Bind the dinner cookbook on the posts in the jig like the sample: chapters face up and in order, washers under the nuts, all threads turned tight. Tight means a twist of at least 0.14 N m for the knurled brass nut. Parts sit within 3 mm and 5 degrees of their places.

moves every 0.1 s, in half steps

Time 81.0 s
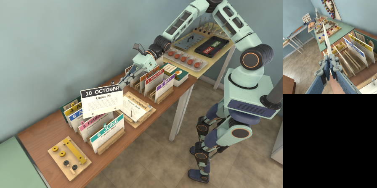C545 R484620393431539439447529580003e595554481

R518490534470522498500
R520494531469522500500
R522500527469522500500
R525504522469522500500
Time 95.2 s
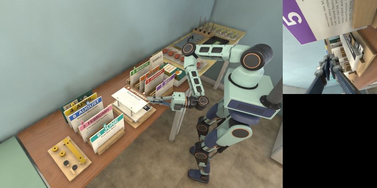C545 R520661408400499508500600501003e586628483

R500500500499502502500
hold
hold
hold
R500502500
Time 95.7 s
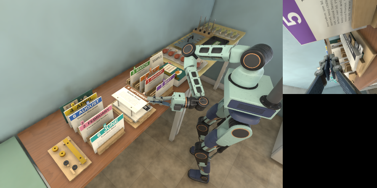C545 R520661408400499509499600500003e586629483

R498508499
R501514498
R501520498503500499500
R500524500506500497500
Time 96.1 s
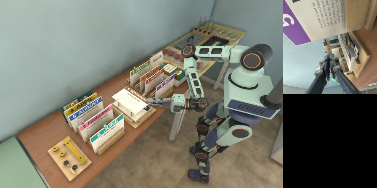C545 R520665408400499509499600502003e586630482

R500526500509500491500
R500524500511500488500
R498522499510500489500
R498520499509500491500
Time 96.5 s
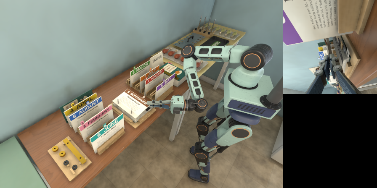C545 R519670408401506510507599509003e585630482

R498518499508500493510
R500510500505500496507
R500504500
hold
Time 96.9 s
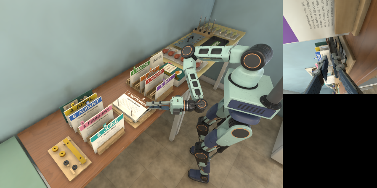C545 R519672408401509510510599512013e585630481

hold
hold
R519498498e497500496
R539496495502500501500
R548492493504498500500
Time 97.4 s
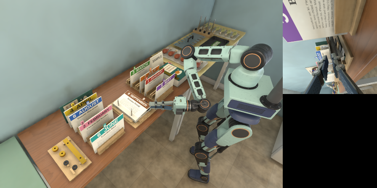C545 R525672407401509510510599513013e584631481

R542488493509494500500
R523480490517486502500
R503474486524480501511e491450513
R484466483529476501500e493432519
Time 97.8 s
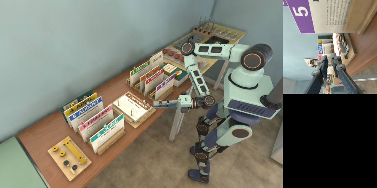C545 R529667405400508499507596528019e583625482

R472460484530476499500e488414514
R464456482530474499500e486396509
R463456481530474499500e490388506
R460452482529476501500e493382501
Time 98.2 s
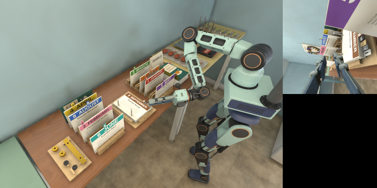C545 R521657401402509483500587549024e581604484

R457450482529476501500
R455448483531474500500
R457450487531474500500
R455452490529476501500
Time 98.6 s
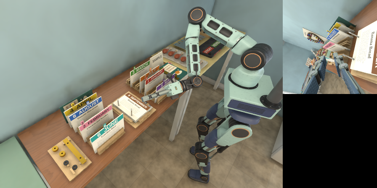C545 R511646397407514467488574566024e582577482

R452458493529476501500
R447464498530474499500
R445470503530474499500
R444478507529476501500
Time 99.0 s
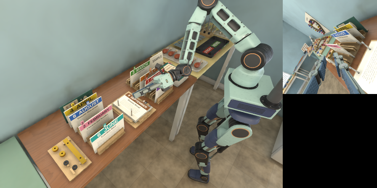C545 R500639397414523454474558577024e588556477

R443486511529476501500
R438492515530476499500e513486500
R436496519531476500500
R437502522531474500500
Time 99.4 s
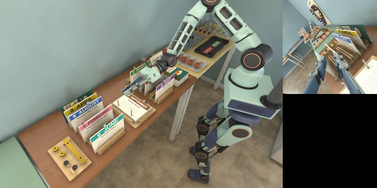C545 R486637400423534446459539582024e590553476

R441506519529476501500
R452506518522482500500e501570550
R467506508516486499500e506608566
R472502510512490502500e512642572
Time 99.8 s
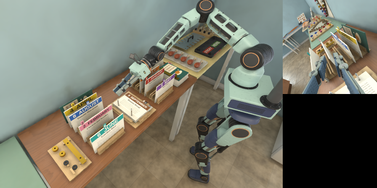C545 R477638403431543442448526581024e591568486

R469500516512492502500e509642552
R463502519517488502500
R455508517524480501500
R447512515527476500500
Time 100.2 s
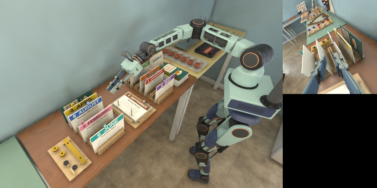C545 R467639407437551441439514578024e589595492

R448512514529476501500
R454512510526478502500
R466512505521484502500
R477510501513490500500
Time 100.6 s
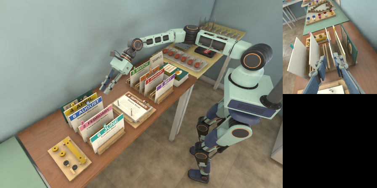C545 R459642409446561442428501569024e579600483

R487504500506496501500
R493502501504500502500
R497502501502500501500
R500500500
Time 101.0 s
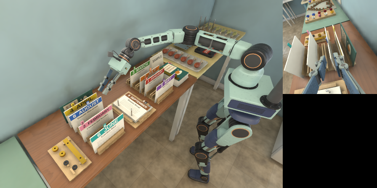C545 R457642409446562442427499568024e577600480

hold
hold
R496508495
R490520488
R482532482
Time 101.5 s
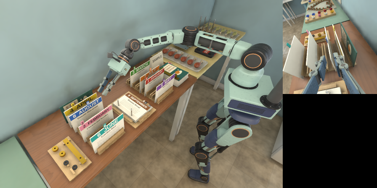C545 R456644408446562442427500568024e576601479

R481538479
R482534482502502501500
R487524486
R493512492
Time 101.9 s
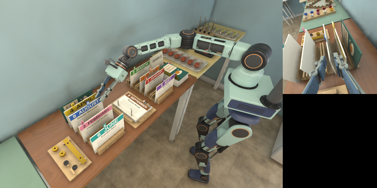C545 R453651404446562443427499568024e573604475

hold
R499500502
R501500503500500500476
R500500500
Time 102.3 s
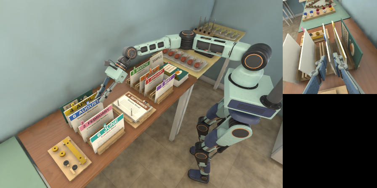C545 R452652404446562443427499569017e572605475

hold
hold
hold
hold
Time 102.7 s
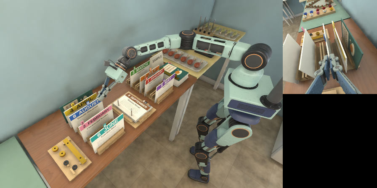C545 R452652403446562443427499569003e572605475

hold
hold
R500474500
R500448500
R502426501
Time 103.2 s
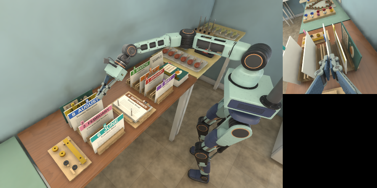C545 R452646404446562443427499569003e572601475

R504418502497502501500
R511420506488506501500
R518430509479512501500
R525442513473516500500
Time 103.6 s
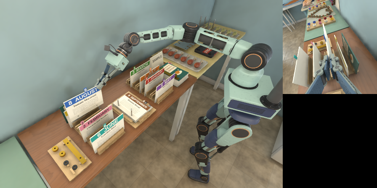C545 R454630405443558442431504572003e576594479

R530452516471520499500
R536456517469522500500
R539462516469520500500
R541468517469520500500
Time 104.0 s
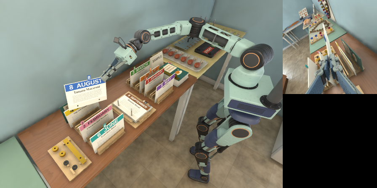C545 R462620408433544440443521579003e587591490

R541472517469520500500
R543478513469520500500
R546484508470520498500
R546494499471518499500e533362476
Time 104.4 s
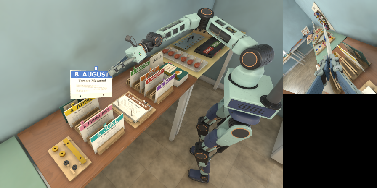C545 R471616411424531443456540580003e598578495

R545500496472516497500e519364454
R544508498472518497500e510402455
R547514495471520499500e504446471
R550520494470522501500
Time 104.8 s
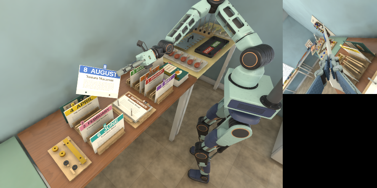C545 R482617411417520448467558575003e601555487

R552524491469522500500
R551526488469520500500
R552530486469520500500
R551532488470520498500
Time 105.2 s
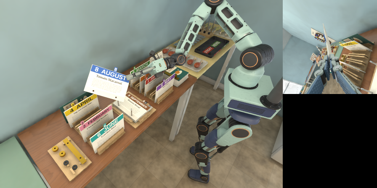C545 R493623409409510459479574564003e599558487

R553534489470520498500
R553538489469522500500e469590520
R551540488469522500500e470616523
R548544491469520500500e477630522
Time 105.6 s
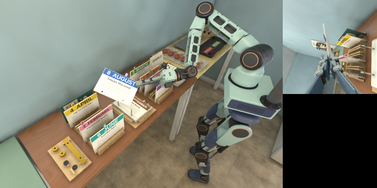C545 R505631406404503474490587548003e593576491

R547548495469520500500
R541552499470520501500
R538560501470522501500
R533566506469522500500
